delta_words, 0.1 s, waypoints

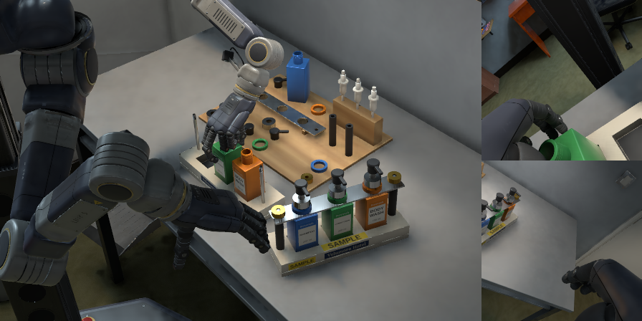R -90 776 763, 0 100 0, 92 0 38, 96, tips 15 -12 123, 21 106 124, 4 106 125, -13 107 122, -28 104 102. L -108 1046 1341, 0 100 1, 79 -1 61, 63, tips 15 -8 125, 23 -85 125, 7 -86 125, -10 -40 66, -21 -39 59. Base. Camera 1160, -5 63 78, 100 7 0

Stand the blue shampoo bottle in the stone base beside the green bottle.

R left 1 up 1 cw 1 L up 1 tipaway 0 close 1t500500500i501500500m500500500r500500500l500500500 B500499500
